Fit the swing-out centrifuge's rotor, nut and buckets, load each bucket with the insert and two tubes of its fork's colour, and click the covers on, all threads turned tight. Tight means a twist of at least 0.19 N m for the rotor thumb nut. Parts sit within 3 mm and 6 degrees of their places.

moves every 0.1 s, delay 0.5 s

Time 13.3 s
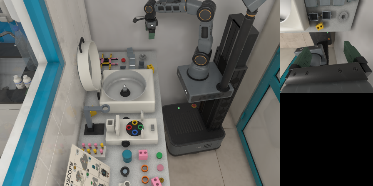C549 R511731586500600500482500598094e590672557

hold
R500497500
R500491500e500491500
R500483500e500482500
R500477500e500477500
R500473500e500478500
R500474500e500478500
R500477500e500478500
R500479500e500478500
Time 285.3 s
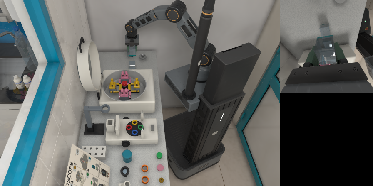C549 R481761578500600501600500502044e547668549

R508490437
R508492438
R507495442
R506500450
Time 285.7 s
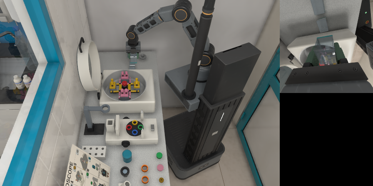C549 R484757552500600501600500502044e553661537

R505506461
R503511477
R501513490
R500509497
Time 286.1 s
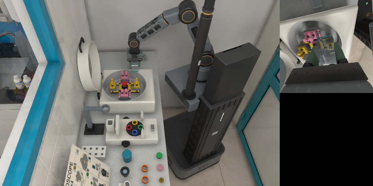C549 R487753526500600500600500502044e558657527

hold
R500500500500499501500
hold
R500500500500500500500
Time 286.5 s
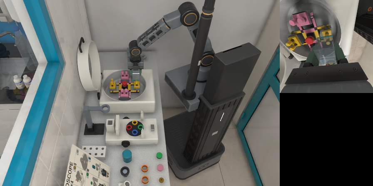C549 R488757514500600500600500502044e556658523

R501500500
R502502500
R503504500500499500500
R502506500
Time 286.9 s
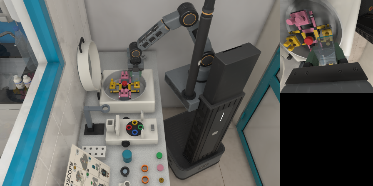C549 R488758514499600500600501503044e556658523

R502507500
R501508500
R501509500
R500511500
R500511500
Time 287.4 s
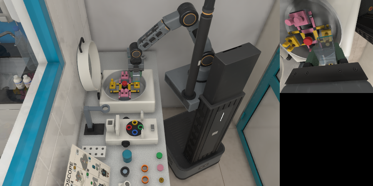C549 R488759514500600500600500503044e556659523

R500512500
R500512500
R500511500
R500511500
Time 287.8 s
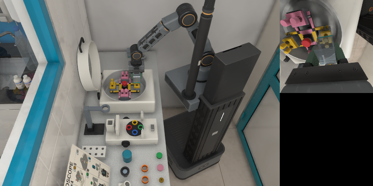C549 R489763514500600500600500503044e554660523

R500510500
R500508500
R500507500
R501507500
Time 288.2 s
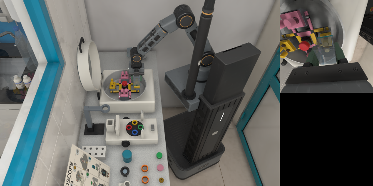C549 R489768514500600500600500503044e551662522

R500505500
hold
hold
hold
